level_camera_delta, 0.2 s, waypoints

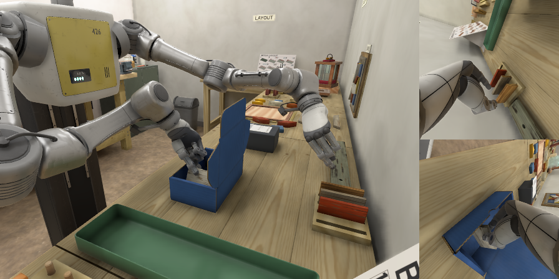R -35 341 611, 42 74 -53, 39 38 84, 0, tips 17 41 133, 18 60 135, 7 48 68, -11 47 60. L 319 288 574, 54 81 -25, 42 0 91, 18, tips 15 -27 134, 16 -75 135, 7 -47 81, -11 -43 71. Base. Camera 407, 0 37 93, 100 0 0

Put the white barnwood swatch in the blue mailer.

R500515498501500499500t504538480i508460475m500499500r500500500 L504529478499500498499t500500500i499500500m500500500r500500500 B500500500
